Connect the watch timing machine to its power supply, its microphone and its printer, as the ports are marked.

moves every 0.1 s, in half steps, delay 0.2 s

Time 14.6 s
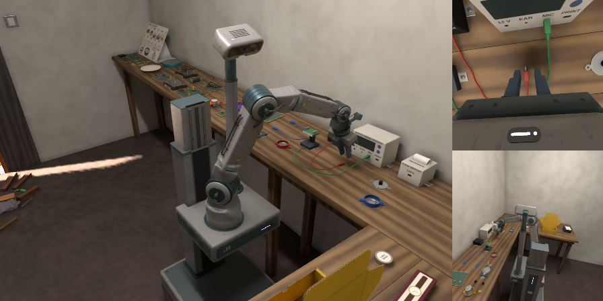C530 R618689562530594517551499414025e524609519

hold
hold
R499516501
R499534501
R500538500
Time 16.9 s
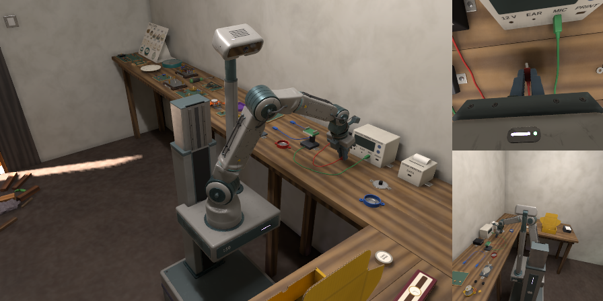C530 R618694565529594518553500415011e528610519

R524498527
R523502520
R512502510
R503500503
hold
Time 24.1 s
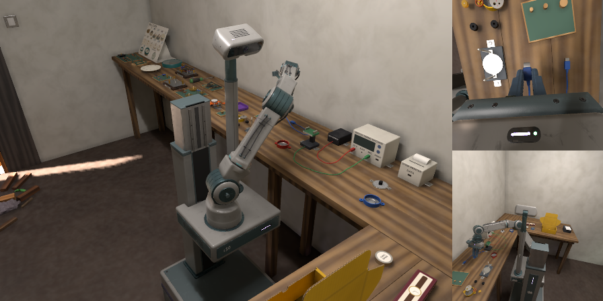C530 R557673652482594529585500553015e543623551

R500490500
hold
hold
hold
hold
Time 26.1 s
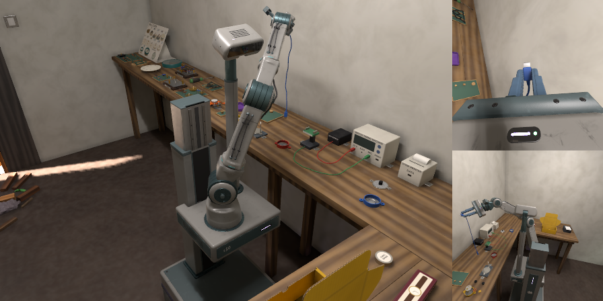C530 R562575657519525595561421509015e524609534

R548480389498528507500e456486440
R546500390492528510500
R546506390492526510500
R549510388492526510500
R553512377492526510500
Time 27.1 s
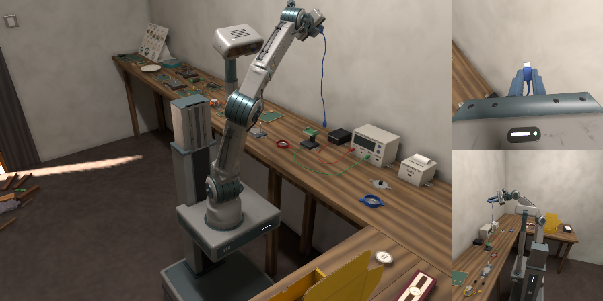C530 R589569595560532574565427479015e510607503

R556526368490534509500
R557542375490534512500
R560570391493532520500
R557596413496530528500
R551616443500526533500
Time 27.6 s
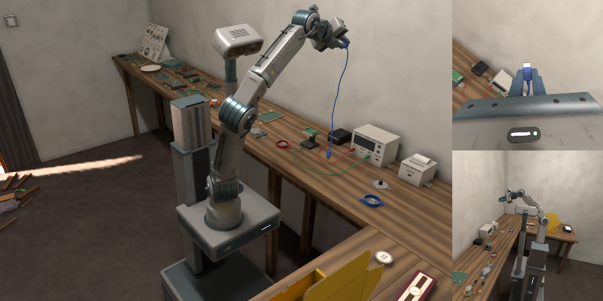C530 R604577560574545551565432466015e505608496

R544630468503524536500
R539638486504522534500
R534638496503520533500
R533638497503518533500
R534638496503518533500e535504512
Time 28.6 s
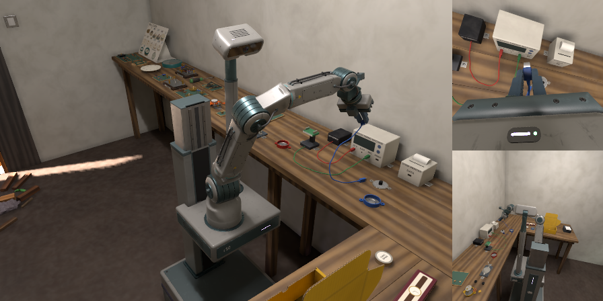C530 R626647548550582527572477435015e515610497

R534634499504520531500
R538626506503522527500
R543610515502522520500
R543576520501518510500e564538514
R539544522501514501500e546528515
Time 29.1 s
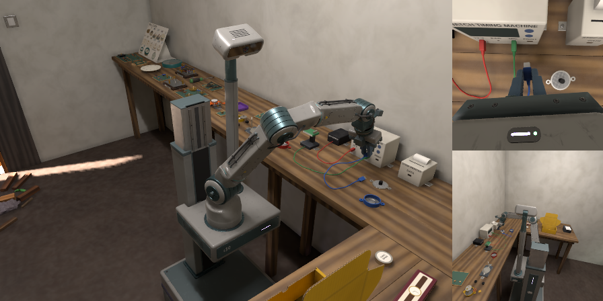C530 R636683548530593522562498422015e537620497

R530520518500508500500e532520514
R525506515
R512502508
hold
R500498500
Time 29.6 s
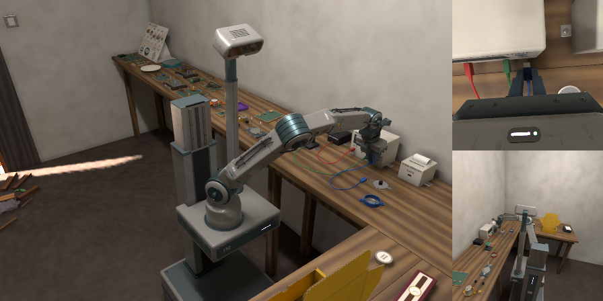C530 R645692553529594520555500417015e550627501

hold
hold
hold
hold
R506498503
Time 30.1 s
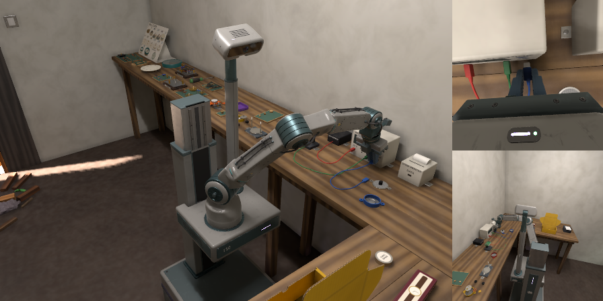C530 R645692553529594520555500417015e550628501

R508500506
R512500508
R512500508
R514500509500500497500
R518500514
R523500517
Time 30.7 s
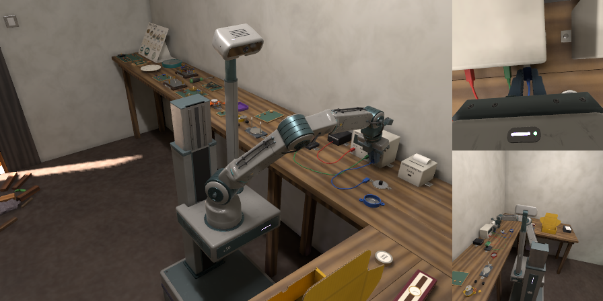C530 R647692554529594520555500417015e553629503

R526500520
R522500515
R521502514
R511502509
R503500503
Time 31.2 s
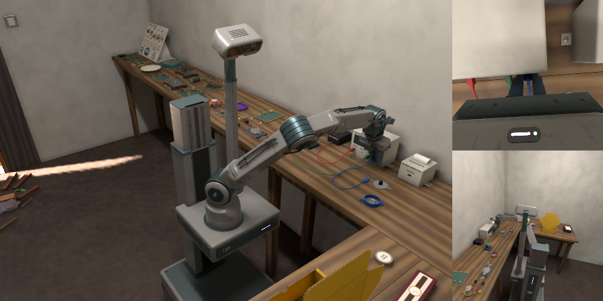C530 R648692555527594518555500417015e555631505

R500500503
R500500503
R500500503
R501500501
hold
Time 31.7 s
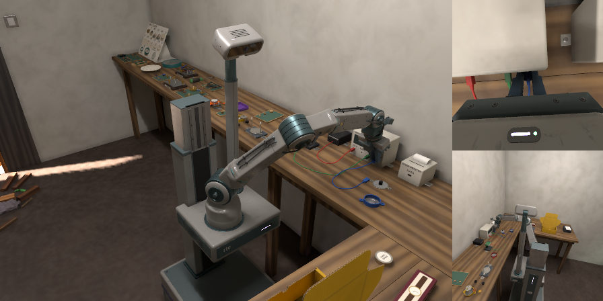C530 R648692555530593519555499417015e553629504

R499500501
R497498500
hold
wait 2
R496498498500500500514
hold
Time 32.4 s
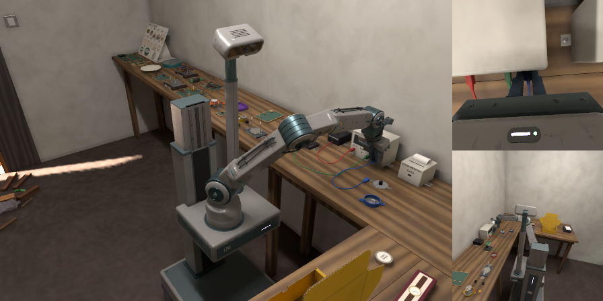C530 R648692555530593520555500417015e553629503

R497498500
hold
R496490496
R487472485
R472470463500498500497
R456484437500496503500
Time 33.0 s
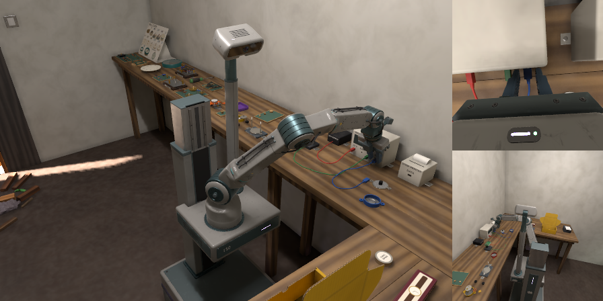C530 R647691555530593520555500417029e552629503

R447500421500496503500e446478449
R447510418499496501500
R455512430499496501500
R466510450
R480506469
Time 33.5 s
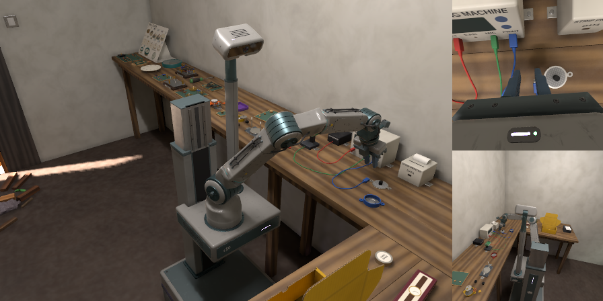C530 R636688539529594520557500418026e539622493

R491502487
R497500497
hold
hold
hold
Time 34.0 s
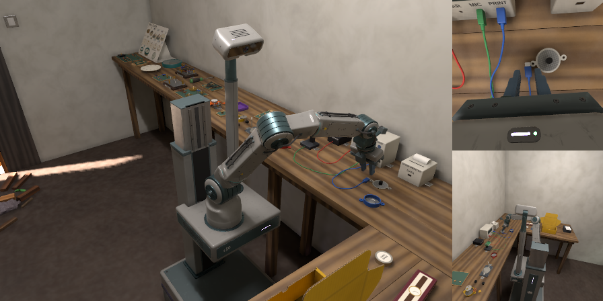C530 R631689531528594520558500419026e533621490

R499518499500498500500
R499534499
R499536499
R499530501
R500526500
R500524500
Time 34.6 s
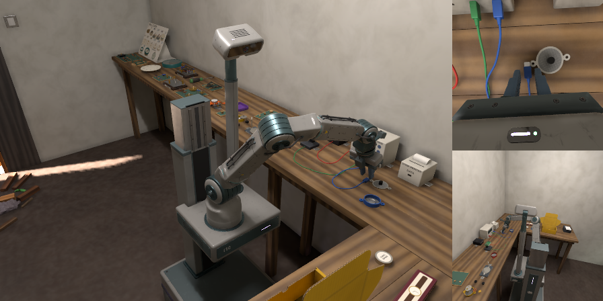C530 R631695531528594520559500419026e535622489

R500514500
hold
hold
R500498500499500501474
hold
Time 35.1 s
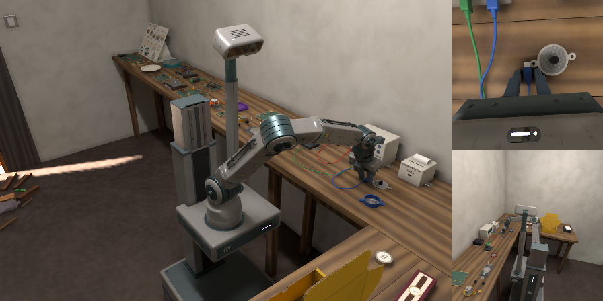C530 R631700531528594520559500419026e536623488

R500500500
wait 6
R499502499
hold
hold
R509482498
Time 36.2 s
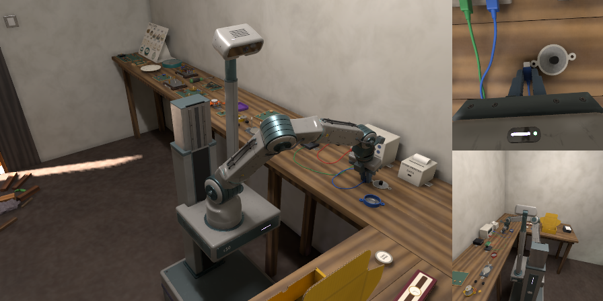C530 R631700531528594520559500419015e536623488

R520462492
R540452485501502501500
R559456476500504500500
R577474468500504500500
R582492466e567554499
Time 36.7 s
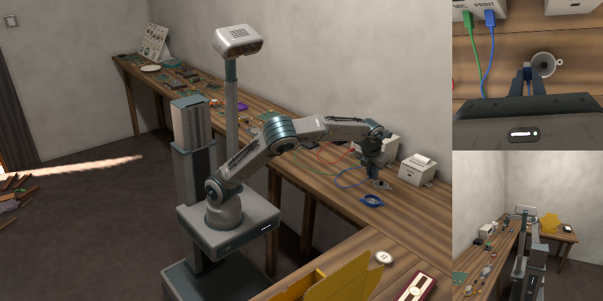C530 R637692529527594520558500419015e538624489

R584504464500504500500e571560503
R579508471
R560512492
R542514508499502499500
R529508514
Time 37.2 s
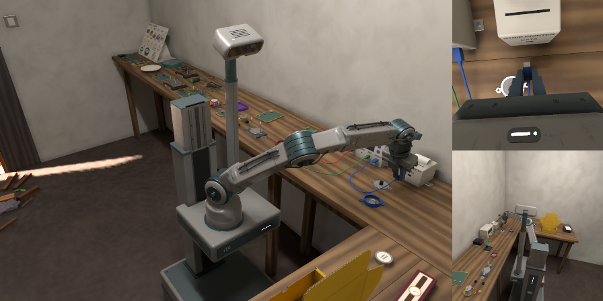C530 R657690521527594519556501417015e555638490

R521504514
R511502509
hold
hold
hold
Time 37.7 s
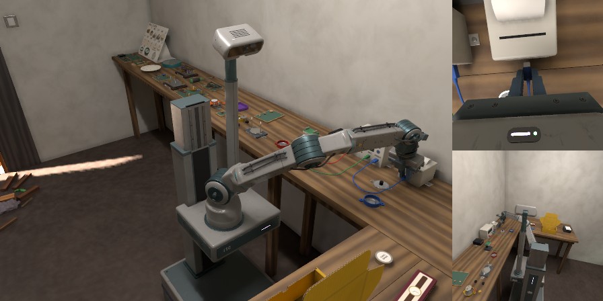C530 R665693524528594519555500417015e562643495

hold
hold
R500496500
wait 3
R504500504501500499500
R508498506503498497500
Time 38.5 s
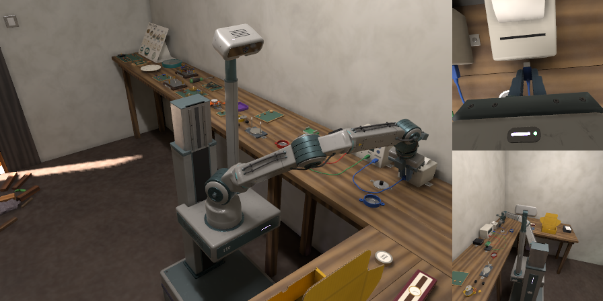C530 R665692523528594519555500417015e562643495

R510498508
R510498508
R514498509
R518500514
R523500517
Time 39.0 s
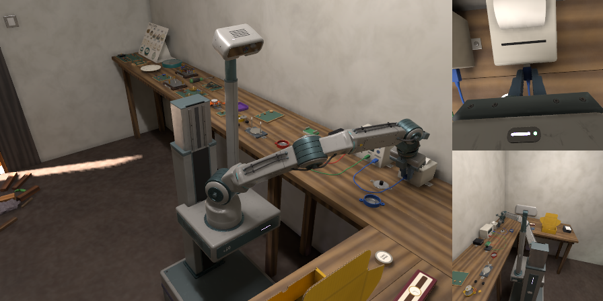C530 R666692525528594520556500417015e564645496

R525500518
R522500515
R521500514
R511500509
R503500503
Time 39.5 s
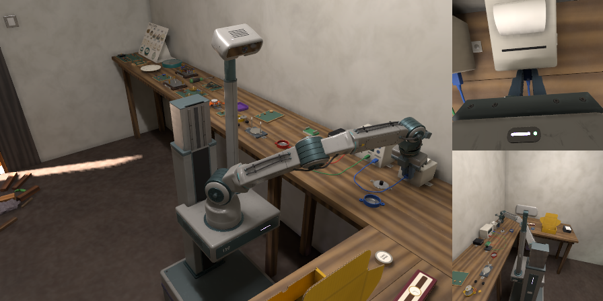C530 R668692526526595519556501417015e567648500

R500500503
R500500503
R500500503
R500500503
R500500503501500499514
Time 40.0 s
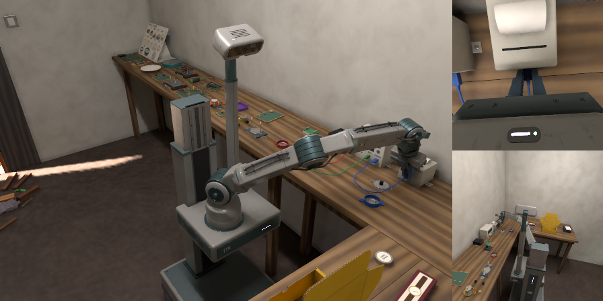C530 R668692526529594519556500417015e565645498

R500500503
hold
R499500496
R499496496
R495474494
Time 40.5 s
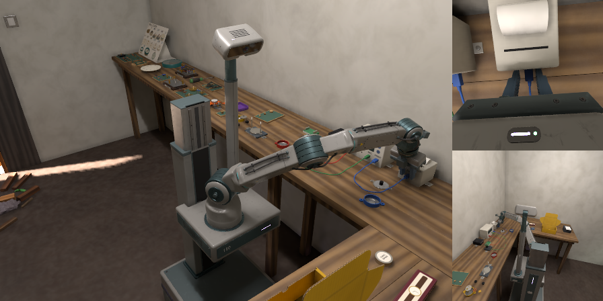C530 R668692526529594520556500417029e565645498

R488450492500500500540
R473430482500500500540
R462420476500500500524
R452418468e458462481
R449424468e459464478
